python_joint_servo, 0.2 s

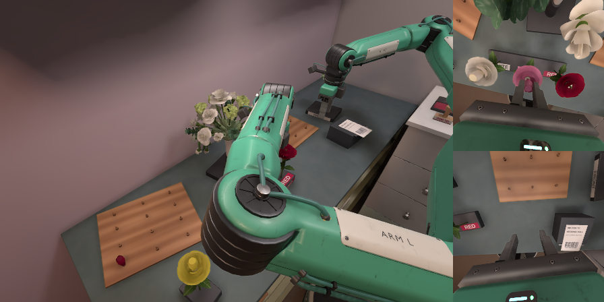R joints 123 61 -117 120 -76 84 -120, 483 -303 196, 1 0 -100, -10 -100 0, 47. L joints 108 26 -100 103 105 -84 68, 543 58 197, 0 -1 -100, -11 -99 1, 18. Torso joints 509. Base. Camera 349 553 687, 44 -62 -65, -83 -56 -3
right.servo_j([2.153, 1.070, -2.046, 2.102, -1.322, 1.471, -2.090])
right.gripper.move(0.047)
left.servo_j([1.882, 0.462, -1.751, 1.796, 1.834, -1.466, 1.189])
left.gripper.move(0.018)
torso.move(0.509)
base.move(0.000, 0.000, 0.000)

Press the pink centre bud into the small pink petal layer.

left.servo_j([1.875, 0.461, -1.754, 1.798, 1.826, -1.461, 1.192])
left.gripper.move(0.014)
